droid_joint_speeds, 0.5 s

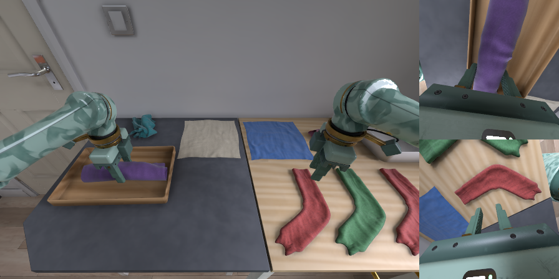R joints 84 59 -66 114 128 -125 26, 473 -286 135, 1 0 -100, -94 33 -1, 30. L joints 74 47 -59 105 122 -131 8, 506 254 94, -1 0 -100, 100 -1 -1, 52. Torso joints 241. Base. Head 0 42. Camera 192 0 501, 74 0 -67, 0 -100 0

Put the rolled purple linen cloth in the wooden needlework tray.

[0.00, 0.00, 0.00, 0.00, 0.00, 0.00, 0.00, 0.73, -0.17, 0.16, 0.14, -0.08, -0.13, 0.11, -0.33, 0.57, 0.000, 0.000, 0.000, 0.000, 0.00, 0.00]
